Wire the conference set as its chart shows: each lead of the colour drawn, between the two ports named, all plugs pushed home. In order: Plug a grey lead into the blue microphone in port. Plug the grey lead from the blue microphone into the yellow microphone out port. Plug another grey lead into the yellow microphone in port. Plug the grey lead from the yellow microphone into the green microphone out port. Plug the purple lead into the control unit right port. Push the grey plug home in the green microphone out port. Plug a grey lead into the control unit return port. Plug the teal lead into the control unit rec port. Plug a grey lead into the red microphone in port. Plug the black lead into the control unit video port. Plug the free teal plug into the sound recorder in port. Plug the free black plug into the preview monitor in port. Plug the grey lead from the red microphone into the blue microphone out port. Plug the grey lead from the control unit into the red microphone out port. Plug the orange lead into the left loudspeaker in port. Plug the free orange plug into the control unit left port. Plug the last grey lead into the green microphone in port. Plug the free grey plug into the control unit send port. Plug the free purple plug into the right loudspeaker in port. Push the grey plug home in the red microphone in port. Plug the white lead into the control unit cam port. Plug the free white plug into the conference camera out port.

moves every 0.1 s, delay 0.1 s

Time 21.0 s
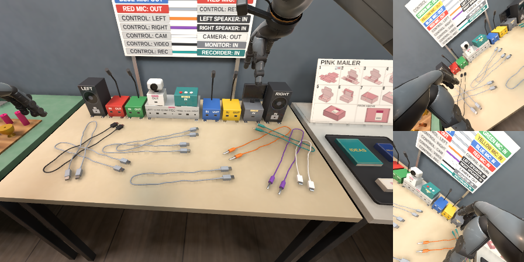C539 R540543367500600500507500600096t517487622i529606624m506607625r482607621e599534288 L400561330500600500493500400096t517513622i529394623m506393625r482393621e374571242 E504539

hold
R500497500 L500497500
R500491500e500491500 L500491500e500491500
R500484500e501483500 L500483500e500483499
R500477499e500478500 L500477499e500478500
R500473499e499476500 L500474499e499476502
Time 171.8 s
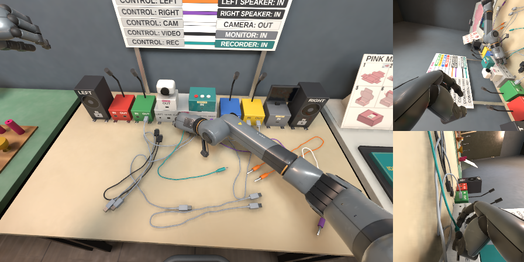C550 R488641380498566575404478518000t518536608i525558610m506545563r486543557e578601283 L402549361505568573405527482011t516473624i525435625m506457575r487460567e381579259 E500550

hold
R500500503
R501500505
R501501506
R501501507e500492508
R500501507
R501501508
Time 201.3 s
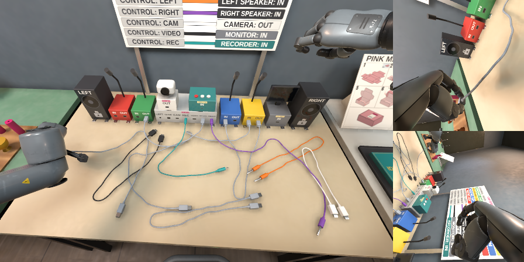C550 R570550355504568573408473530008t517529607i525564608m506544575r487541566e618580257 L384619332437577496511504401000t513465622i525442624m506455563r486457556e371552238 E500550

L509494515496518498500e502476504
L510495515496518499500
L510496516497518499500
L510497516498518499500
L510498516499519499500
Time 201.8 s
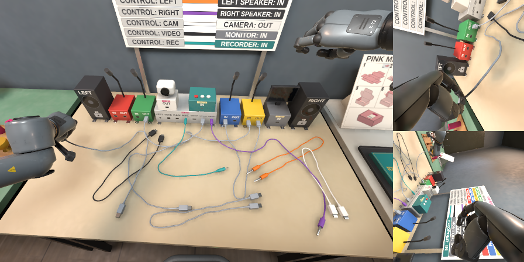C550 R570550355504568573408473530008t517529607i525564608m506544575r487541566e618580257 L389617341440579512477497403000t513465622i525442624m506455563r486457556e372542239 E500550

L510500516500519500500
L510502516502519500500
L510503516503518499500
L510504516503518499500
L510506516504518499500
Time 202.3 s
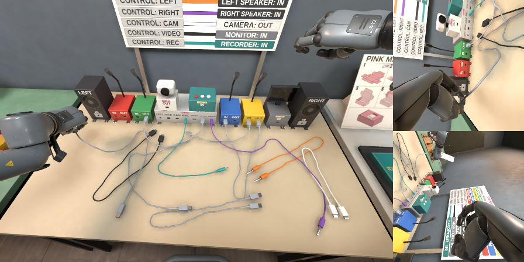C550 R570550355504568573408473530008t517529607i525564608m506544575r487541566e618580257 L395617351448579533444498417000t513465622i525442624m506455563r486457556e372543240 E500550

L510507516505518499500
L509509516505518498500
L509510516506518497500
L509510516506518496500
L509511515506517496500
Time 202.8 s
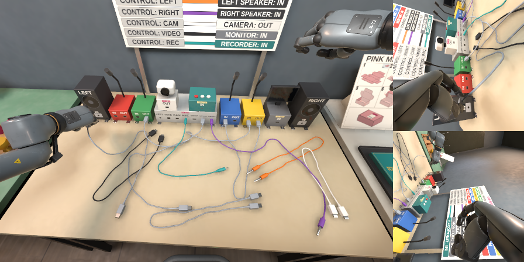C550 R570550355504568573408473530008t517529607i525564608m506544575r487541566e618580257 L401622360467576555420508441000t513465622i525442624m506455563r486457556e372552242 E500550

L509511516507517495500t509477491
L509512516507517495500
L508513518506516494500
L507515520506516494500
L506518521504513495500
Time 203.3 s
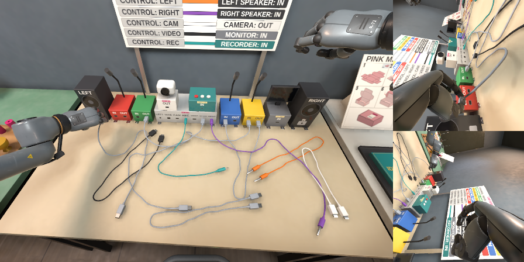C550 R570550355504568573408474530008t517529607i525564608m506544575r487541566e618580257 L407629370494571571407522471000t514465622i525442624m506455563r486457556e373560251 E500550

L505521520502508497500t507479492i498522490
L504519517501504498500t507481493i498520491
L502515512t507488497i499513495
L501510507t507491498i499511496
L500506504
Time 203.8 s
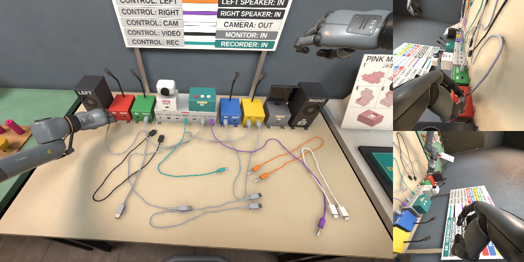C550 R570550355504568573408474530008t517529607i525564608m506544575r487541566e618580257 L409639378506568573405527482002t515467623i525441624m506455563r486457556e379570264 E500550

L500502502t504489496
Lt502488496i499510496
hold
hold
hold
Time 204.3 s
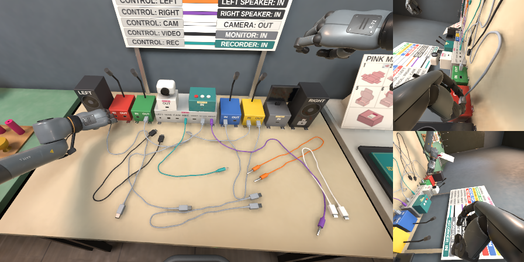C550 R570550355504568573408474530008t517529607i525564608m506544575r487541566e618580257 L409640379505568573405527482003t517467623i525441624m506455563r486457556e380571265 E500550

L500501501501505503500
L501502501501509505500
L502502503500506504500
L501501504500502502500
L501500505t502489497
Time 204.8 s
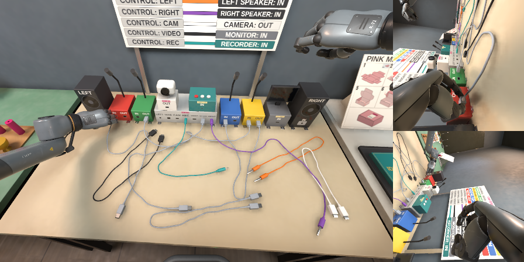C550 R570550355504568573408474530008t517529607i525564608m506544575r487541566e618580257 L410640380508568573403522490003t516467623i525441624m506455563r486457556e381570268 E500550

L501500506
hold
L500499504t501487496i499511496
L500500503t502485495i499514495
Lt502482494i499516494
